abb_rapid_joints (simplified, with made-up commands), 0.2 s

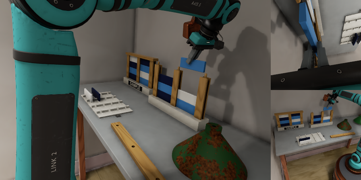R joints 14 0 91 30 84 -83, 686 -46 271, 20 46 -87, -92 39 -1, 8. Base. Camera -67 -318 371, 77 57 -30, 60 -80 5
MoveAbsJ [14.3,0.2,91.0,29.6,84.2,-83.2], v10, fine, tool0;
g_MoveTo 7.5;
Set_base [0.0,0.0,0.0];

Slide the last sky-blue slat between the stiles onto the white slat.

MoveAbsJ [14.3,0.0,92.6,29.7,82.9,-83.8], v50, fine, tool0;
g_MoveTo 0.0;
Set_base [0.1,0.1,0.0];
